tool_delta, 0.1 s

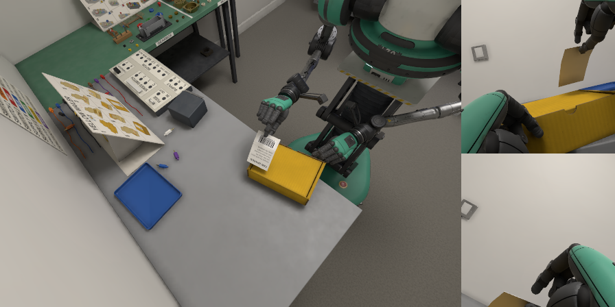R 48 581 387, -46 49 -74, -36 -86 -35, 5, tips 15 32 124, 16 61 125, 6 43 74, -10 40 66, -21 39 60. L 212 719 376, -77 62 -12, 43 65 62, 12, tips 15 -28 124, 15 -66 126, 7 -44 74, -9 -40 66, -21 -39 59. Base. Camera 1559, -10 87 48, 99 12 0

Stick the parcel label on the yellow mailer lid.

R499504507500500500499t500500501i500500500m500500500r500500500l501500499 L492482512500499499501t500500500i500499500m500500500r500499500l500500500 B500500500
